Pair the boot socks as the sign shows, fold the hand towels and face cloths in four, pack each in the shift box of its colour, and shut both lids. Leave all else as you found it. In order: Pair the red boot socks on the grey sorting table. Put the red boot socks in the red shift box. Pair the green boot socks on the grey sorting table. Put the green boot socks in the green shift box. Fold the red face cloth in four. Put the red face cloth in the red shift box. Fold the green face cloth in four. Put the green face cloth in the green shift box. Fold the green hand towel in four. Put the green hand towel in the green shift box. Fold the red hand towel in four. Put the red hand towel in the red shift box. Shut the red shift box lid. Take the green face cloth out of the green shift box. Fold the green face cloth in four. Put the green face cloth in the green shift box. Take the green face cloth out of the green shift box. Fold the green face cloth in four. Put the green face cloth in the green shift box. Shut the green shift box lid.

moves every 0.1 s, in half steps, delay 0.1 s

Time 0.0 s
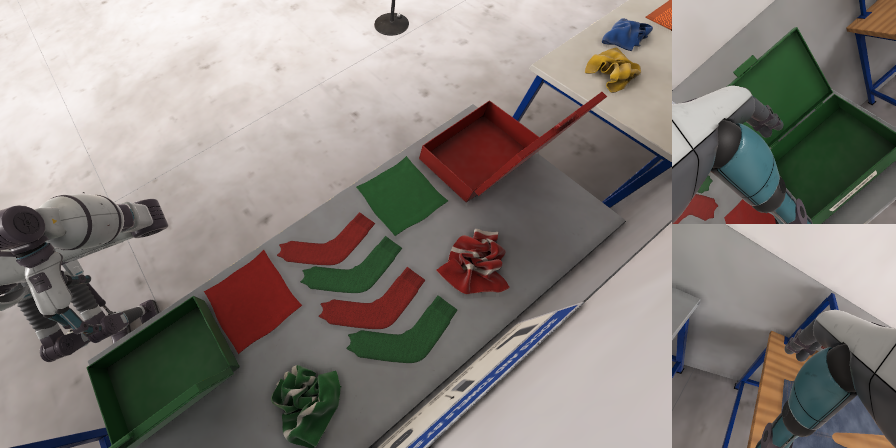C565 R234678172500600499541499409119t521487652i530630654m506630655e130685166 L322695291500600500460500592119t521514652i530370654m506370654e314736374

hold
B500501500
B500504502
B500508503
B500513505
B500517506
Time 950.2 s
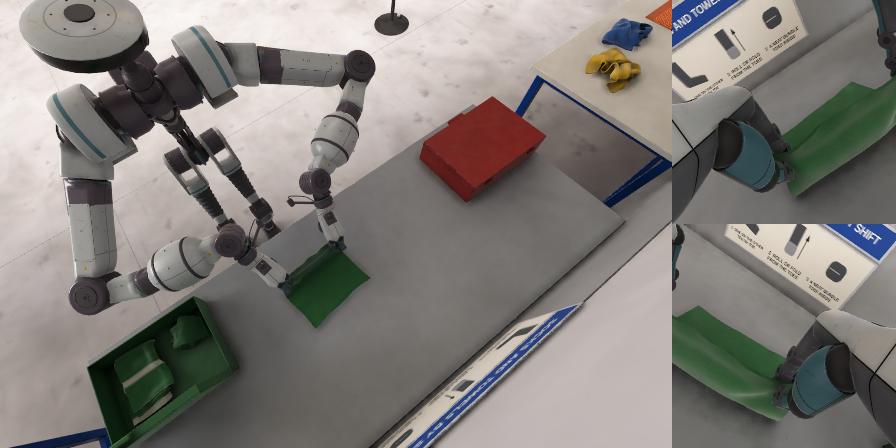C565 R437764322515599494572485432000t521545654i531565656m507564655e300729307 L476768355501599483450515585000t519452654i530438655m506439654e501702495

R522496475509498509500 L513500481511496506500e506494469
R522494475509498507500 L513498479511498508500
R520496474509498507500 L515500480511498508500
R520500474509498509500 L513500479511496506500
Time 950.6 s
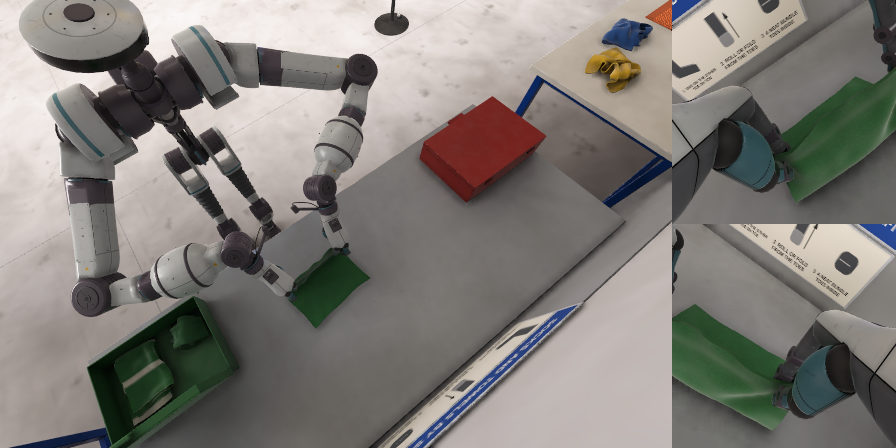C565 R442763317509600501573494432000t521545654i531564656m507564655e305726306 L479768352497600491448506585000t519452653i530438655m506439654e502701488

R522500475509498509500 L513502479511496506500
R522504475509498509500e529482492 L515502480511498508500
R520508474509498509500 L515506482511498508500
R519510476507498509500 L514508484511498506500
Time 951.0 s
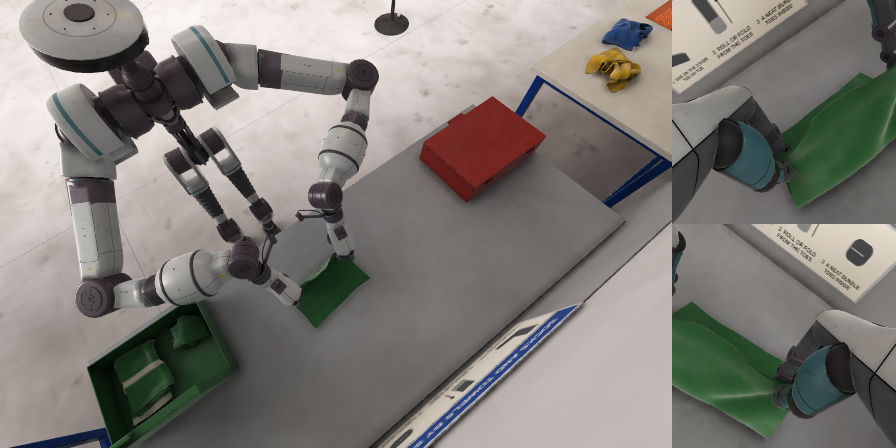C565 R446764312501600508575504433000t521545654i531564656m507564655e312723304 L482769348492600500446496584000t519452653i530438655m506439654e503701481

R519514478507498509500 L513510481509496505500
R519514476509500509500 L513510481509496507500
R519516478509500509500 L512512483511498508500
R517518480507498509500 L512512483511498506500
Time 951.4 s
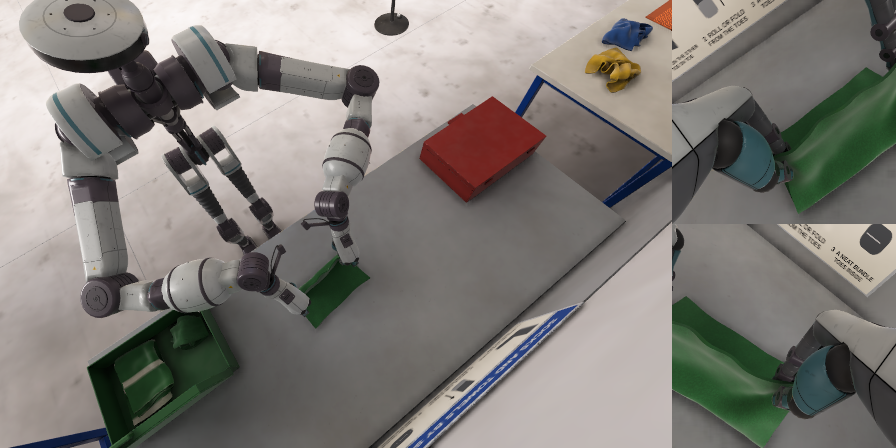C565 R450767307494599514574514435000t521545654i531564656m507564655e319722305 L484771344487599507445487582000t519452653i530438655m506439654e503702474

R517518480507498507500 L510512483509498505500
R517518480507498507500 L510512483507498505500
R515518480505498507500 L512512485507498505500e499496474
R517520480505500507500 L510512485507498505500
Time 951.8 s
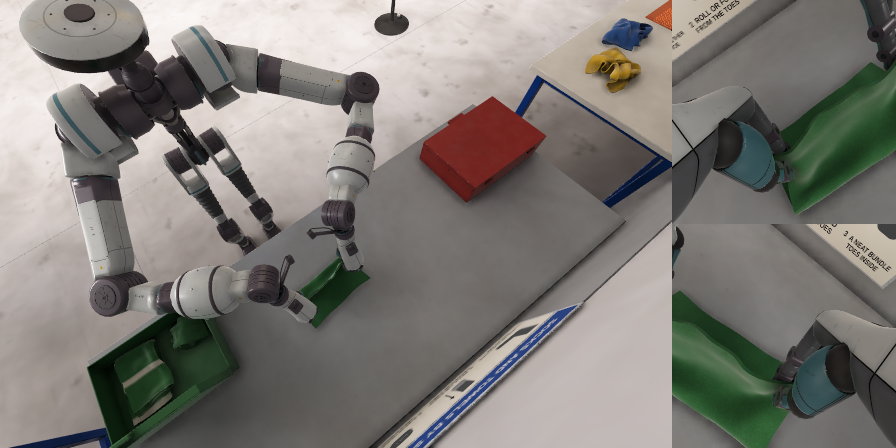C565 R453771303488597519574522437000t521545654i531564655m507564655e325721305 L487774341482597513444479580000t519452653i530438655m506439654e502702468

R515522482505500505500 L510514487507498505500
R514524484505498505500 L510516487507498505500
R512520485503498504500 L510514487505498505500
R510516485503500504500 L508510489504498503500
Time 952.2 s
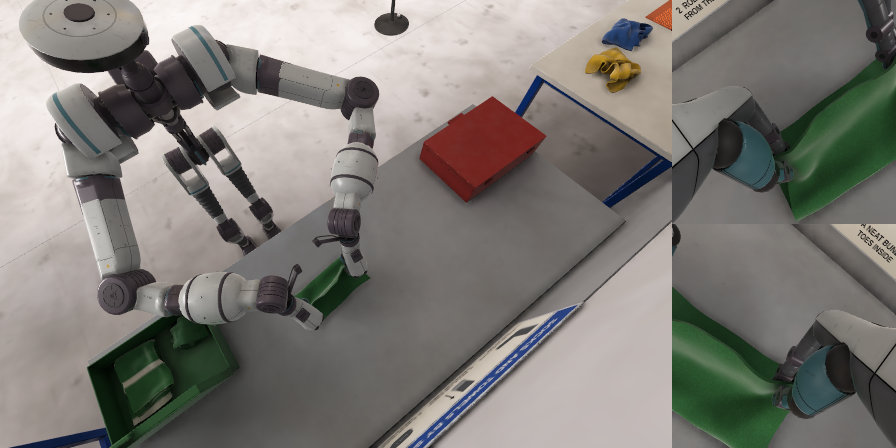C565 R456776299483596523574528439000t521545654i531564655m507564655e330721307 L489777338478596519444472578000t519452653i530438655m506439654e502703462

R507514491503500504500 L505508495504498503500
R505510495 L503506496
R503506496
hold
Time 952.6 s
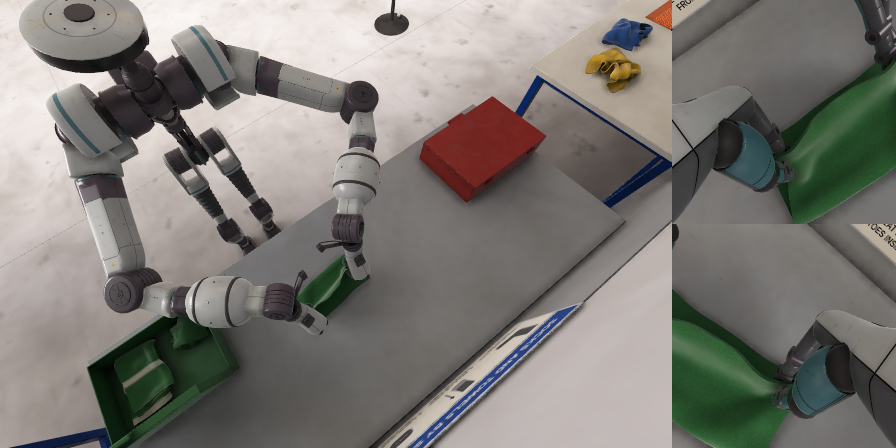C565 R458778298481595525573531439000t521545654i531564655m507564655e333722308 L490779337476595520444470577000t519452653i530438655m506438654e501704460

L500500500
L500500500502500500500
hold
R500500500
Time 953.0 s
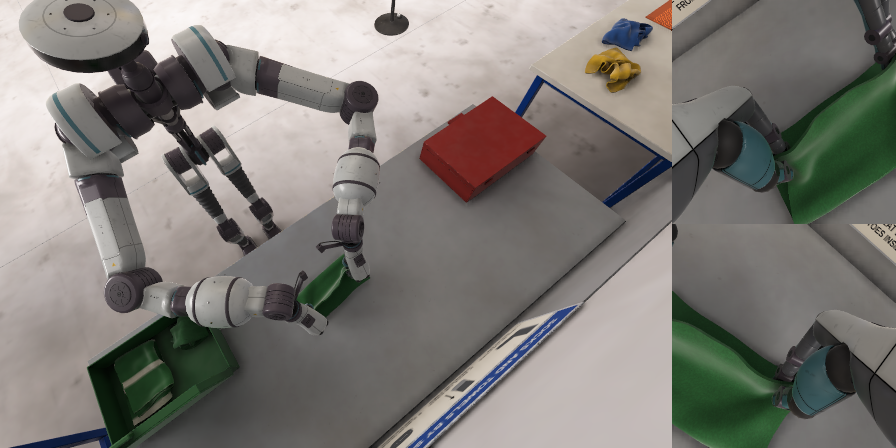C565 R458778298481595525573531439000t521545654i531564655m507564655e333722308 L490779337476595521444469577000t519452653i530438655m506438654e501704460

hold
hold
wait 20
R502502500498500498500 L504502501496500497500
R504504499495502495500e492498497 L506504503493500495500
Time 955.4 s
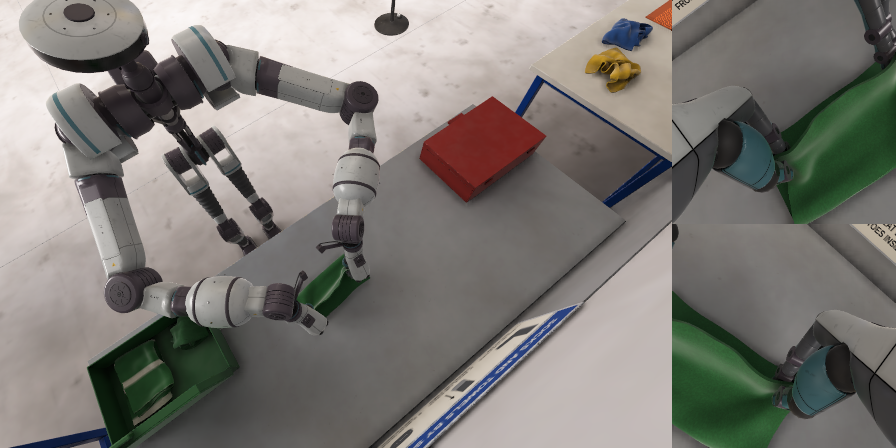C565 R458778297482595524574530439000t521545654i531564655m507564655e332722308 L490779337477595520444470577000t519452653i530438655m506438654e501704461

R504506499491502493500 L507506505491498491500
R506506497487502490500 L507508505489498489500
R506508499489502489500 L507510505489500491500
R506506499491502491500 L508508503489500492500
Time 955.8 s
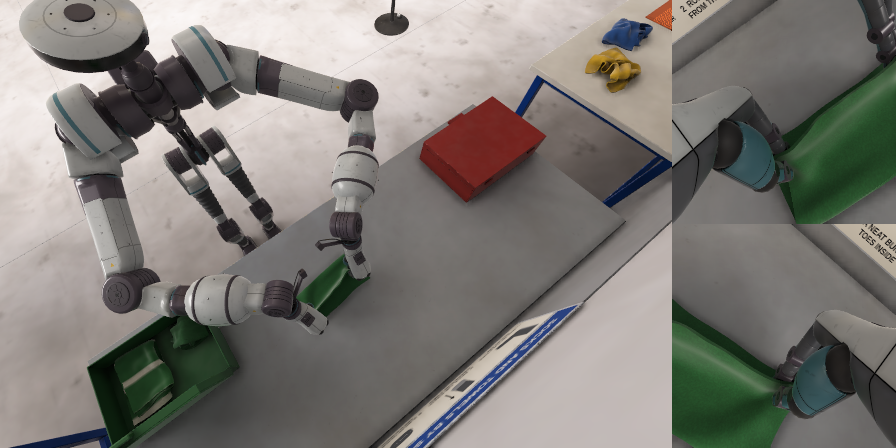C565 R459780297487598518574521436000t521545654i531564656m507564655e330723308 L492780338483598514442479578000t519452653i530438655m506439654e501705465

R504502499493502493500 L508504503491500493500
R502504498493502495500 L504504503495500495500
L502502502496500497500
hold
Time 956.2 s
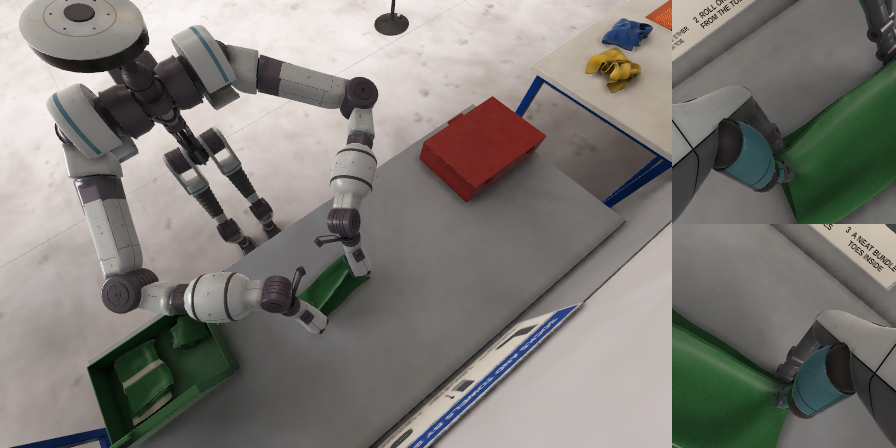C565 R460780297492599513574514434000t521545654i531564656m507564655e328724308 L493781338487599508441485579000t519452653i530438655m506439654e501706468

hold
hold
R501500496500500498500 L502500498498500498500t506467486i498522490m501508495
R503500494499500496500t503522491i498488495m500499497 L504500499t505480492i499510495m500499498
R503500494497500496500t501497498i499510500m499513500 L504500499496500497500t503505498i500488500m500487500
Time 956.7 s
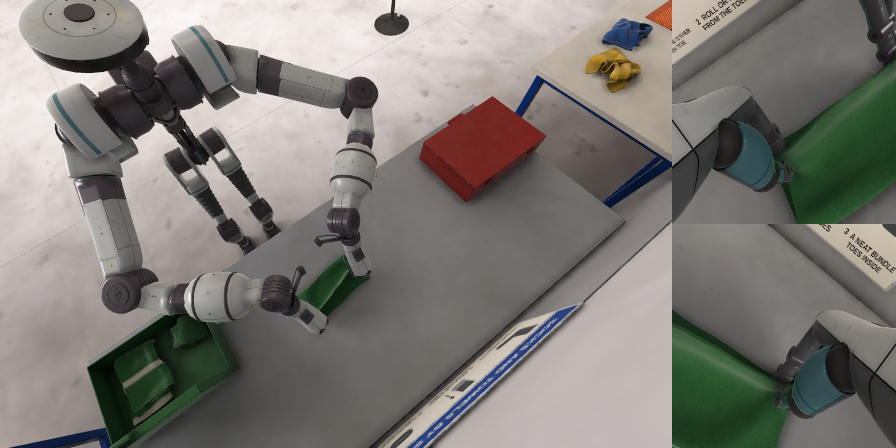C565 R461780296494599513574513434000t521545654i531564656m507564655e328725308 L493781338488599507441487580000t519452654i531438655m506438654e501706468

R503500496495500495500t501481499i499526499m499526500 L504500497494500497500t502524500i499474500m500473501
R503500496497500496500t501476500m500525500 L504498497495500495500t503528500i499475500m500476500
R504500497497500496500i500520499m500517500 L503498496495500495500t501523501i500478499m500483500
R504498497497500496500t500492500 L503500496t500508500i500490499m500492500
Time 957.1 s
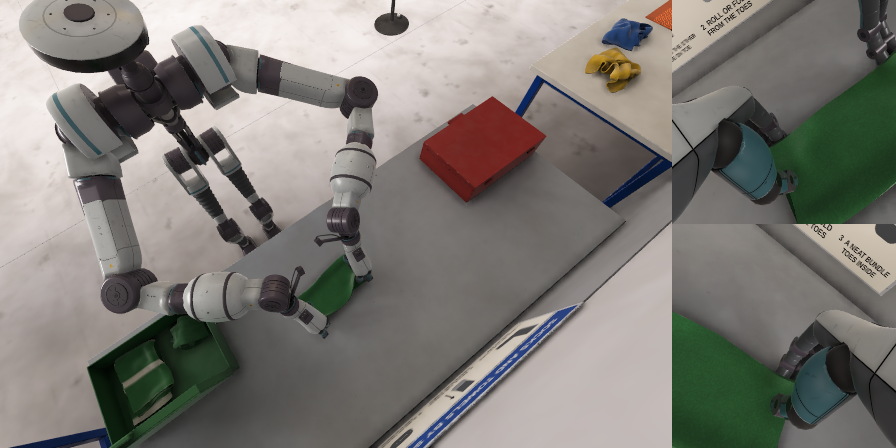C565 R461780295497599510575509434040t522528653i530587655m506589654e327725308 L494781337491600504441492580040t522473653i530414655m506413654e501706469

R504498497497500496500i500503500 L503502496496500497500i500496500
R504498497497500496500 L503500496494500497500
R503500496497500496500 L503500496494500497500t500499500
R503500496495500495500 L503498496494500497500i500501500
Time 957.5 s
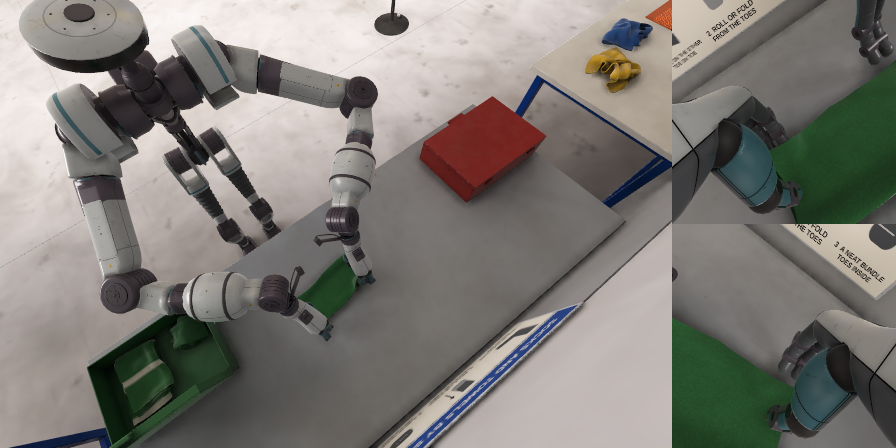C565 R462780294500600508575505434048t522523653i530592655m506593654e326726308 L495781336493600501441495580049t521477653i530407655m506408654e501707470

R504500497495500495500 L503498496497500496500
R504500499497500496500 L503500496497500496500
R502500498497500496500 L503500496494500497500e502496502
R503500496497500496500 L504500497494500497500
